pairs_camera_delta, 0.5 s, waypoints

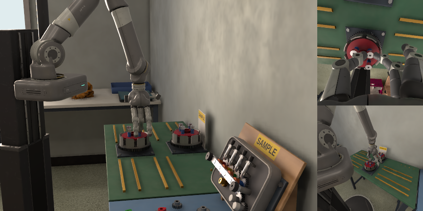R -88 99 1729, 1 98 22, 21 21 -95, 14, tips 0 -20 175, 30 95 176, 0 18 177, -30 95 176. Base. Camera 594, -1 -98 -22

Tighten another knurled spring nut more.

position x=+0 y=-1 z=+0 rotation rx=+0.5 ry=+63.3 rz=+14.3 grip=-13 thumb thumb_x=+0 thumb_y=+22 thumb_z=-9 index index_x=+0 index_y=+0 index_z=+0 middle middle_x=+0 middle_y=-32 middle_z=-16 ring ring_x=+0 ring_y=+0 ring_z=+0 | base forward=+0 left=+0 turn_left=+0.0
